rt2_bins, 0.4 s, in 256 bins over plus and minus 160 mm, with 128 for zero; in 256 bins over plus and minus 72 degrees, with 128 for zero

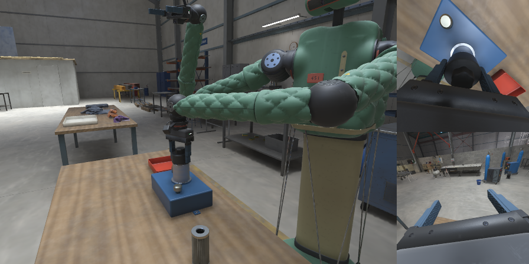R 555 -558 749, 99 -12 -7, -11 -99 13, 110. L 615 -413 170, 0 0 -100, 0 -100 0, 71. Camera 1231 201 476, -75 -63 -23, -64 77 -2

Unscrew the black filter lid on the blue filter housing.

0 128 128 128 128 128 128 0 128 128 128 128 128 211 112
